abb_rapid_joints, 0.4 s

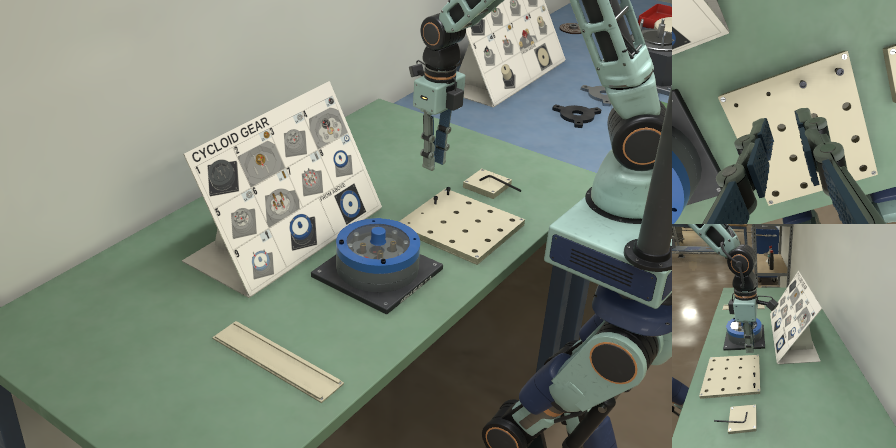R joints -32 21 -31 119 15 44 -5, 438 38 134, 0 0 -100, -5 -100 0, 25. Torso joints 376. Base. Camera -506 1442 1064, 55 -63 -55, -76 -65 0
MoveAbsJ [-32.0,20.6,-30.8,118.7,15.0,44.3,-5.2], vmax, fine, tool0;
g_MoveTo 25.0;
Set_torso [375.7];
Set_base [0.0,0.0,0.0];

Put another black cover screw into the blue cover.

MoveAbsJ [-22.7,27.2,-25.3,118.7,18.1,37.8,-28.7], vmax, fine, tool0;
